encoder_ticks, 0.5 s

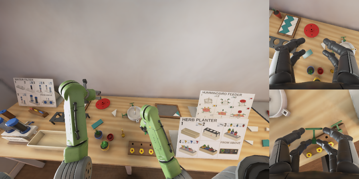R joints -19 -34 75 79 111 150 -100, 423 -111 124, 13 -7 -99, -59 -81 -2, 46, tips 18 -31 147, 18 30 147, -18 12 147, -18 -13 147. L joints 7 -26 96 67 41 -120 132, 569 259 329, 64 8 -77, 14 -99 1, 46, tips 18 31 147, 18 -31 147, -18 -33 147, -18 33 147. Torso joints 791. Base. Camera 118 -3 767, 76 -4 -65, -5 -100 0
1835,1657,2901,2947,3310,3758,905,46,18,-31,147,18,30,147,-18,12,147,-18,-13,147,2126,1750,3143,2815,2510,681,3548,46,18,31,147,18,-31,147,-18,-33,147,-18,33,147,791,0,0,2048

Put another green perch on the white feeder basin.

1849,1855,2870,2751,3190,3932,1304,46,18,-31,147,18,30,147,-18,2,144,-18,-1,144,2127,1748,3144,2816,2511,680,3548,46,18,31,147,18,-31,147,-18,-32,147,-18,33,146,791,0,0,2048
